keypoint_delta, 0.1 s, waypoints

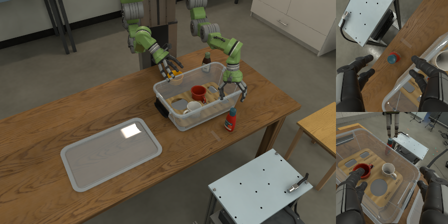R 34 905 1153, 65 63 -42, -35 -24 -90, 124, tips 18 -70 147, 18 70 147, -18 69 147, -18 -70 147. L 325 953 1015, 10 95 -31, -91 21 36, 84, tips 19 50 146, 18 -50 147, -18 -49 147, -18 50 147. Base. Camera 1939, 0 72 69, 100 0 0

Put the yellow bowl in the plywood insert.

R529545626440545537524515519t500500500i500499500m500500500 L514503496506498487502498505t500500500i500500500m500500500r500500500 B500500500
